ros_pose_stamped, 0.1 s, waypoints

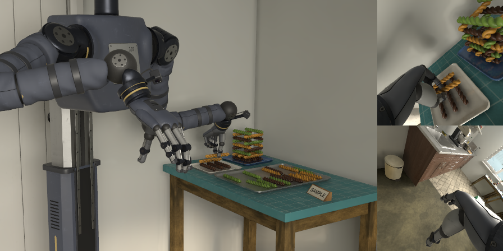R 490 -307 284, 0 0 -100, 100 0 0, 96, tips 15 -12 123, 21 106 124, 4 106 125, -13 107 122, -28 104 102. L 20 678 64, 1 0 -100, 89 -46 0, 3, tips 15 -33 124, 16 -58 125, 6 -45 63, -10 -42 57, -22 -41 51. Base. Camera 1151 -1181 541, -56 81 -16, 82 57 0
right_pose: {position: {x: 0.4895, y: -0.3072, z: 0.2837}, orientation: {x: -0.707, y: -0.707, z: 0.000, w: 0.000}}
right_gripper: {position: 0.0960}
right_thumb: {thumb_x: 0.0149, thumb_y: -0.0120, thumb_z: 0.1231}
right_index: {index_x: 0.0211, index_y: 0.1056, index_z: 0.1242}
right_middle: {middle_x: 0.0039, middle_y: 0.1063, middle_z: 0.1253}
right_ring: {ring_x: -0.0126, ring_y: 0.1067, ring_z: 0.1216}
right_little: {little_x: -0.0282, little_y: 0.1044, little_z: 0.1022}
left_pose: {position: {x: 0.0197, y: 0.6775, z: 0.0643}, orientation: {x: 0.854, y: 0.520, z: 0.003, w: 0.000}}
left_gripper: {position: 0.0033}
left_thumb: {thumb_x: 0.0152, thumb_y: -0.0331, thumb_z: 0.1240}
left_index: {index_x: 0.0159, index_y: -0.0576, index_z: 0.1251}
left_middle: {middle_x: 0.0064, middle_y: -0.0451, middle_z: 0.0632}
left_ring: {ring_x: -0.0103, ring_y: -0.0417, ring_z: 0.0567}
left_little: {little_x: -0.0216, little_y: -0.0412, little_z: 0.0512}
base: {forward: 0.0000, left: 0.0000, turn_left: 0.000}

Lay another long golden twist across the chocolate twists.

right_pose: {position: {x: 0.4899, y: -0.3072, z: 0.2834}, orientation: {x: -0.707, y: -0.707, z: 0.000, w: 0.000}}
left_pose: {position: {x: 0.0129, y: 0.6754, z: 0.0617}, orientation: {x: 0.838, y: 0.545, z: 0.001, w: -0.001}}
left_gripper: {position: 0.0000}
left_thumb: {thumb_x: 0.0162, thumb_y: -0.0437, thumb_z: 0.1207}
left_index: {index_x: 0.0175, index_y: -0.0483, index_z: 0.1222}
left_middle: {middle_x: 0.0063, middle_y: -0.0451, middle_z: 0.0632}
left_ring: {ring_x: -0.0102, ring_y: -0.0426, ring_z: 0.0558}
left_little: {little_x: -0.0214, little_y: -0.0416, little_z: 0.0511}
base: {forward: 0.0000, left: 0.0000, turn_left: -0.001}
